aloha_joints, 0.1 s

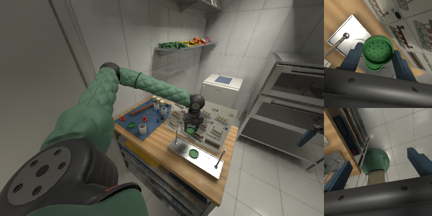R joints 92 53 -81 118 -84 98 -114, 670 -214 1200, 0 0 -100, 0 -100 0, 110. L joints 101 58 -112 126 -94 76 109, 621 256 1031, 1 1 -100, 68 -73 0, 59. Torso joints 766. Base. Head 42 34. Camera 130 60 1543, 61 55 -57, 67 -74 -1
[1.764, 1.017, -1.953, 2.191, -1.632, 1.334, 1.911, 0.53, 1.614, 0.922, -1.422, 2.068, -1.466, 1.716, -1.985, 1.00, 0.766, 0.000, 0.000, 0.000, 0.733, 0.597]

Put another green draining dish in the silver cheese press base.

[1.741, 0.930, -1.951, 2.228, -1.649, 1.317, 2.056, 0.50, 1.614, 0.922, -1.421, 2.068, -1.465, 1.716, -1.985, 1.00, 0.765, 0.000, 0.000, 0.000, 0.733, 0.597]
